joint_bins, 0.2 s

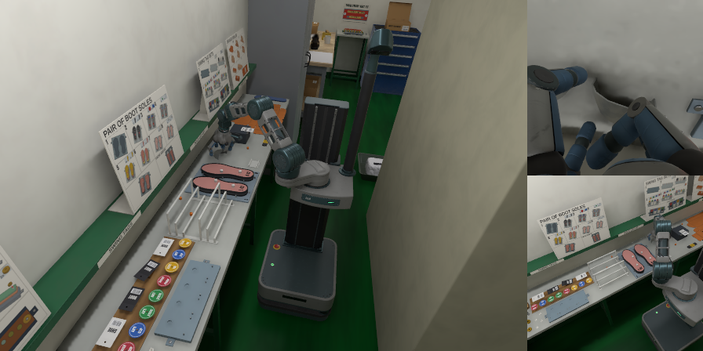R joints 52 72 41 82 3 43 -83, -139 -557 880, -17 -18 -97, 73 -69 0, 100, tips 0 -60 158, -24 0 99, 0 59 158, -54 0 158. Torso joints 575. Base. Camera 1446 -18 1855, -81 -14 -56, -21 98 5

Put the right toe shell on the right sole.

128 127 130 128 128 126 128 160 128 128 128 128 128 128 128 128 128 128 128 128 128 128 128 128
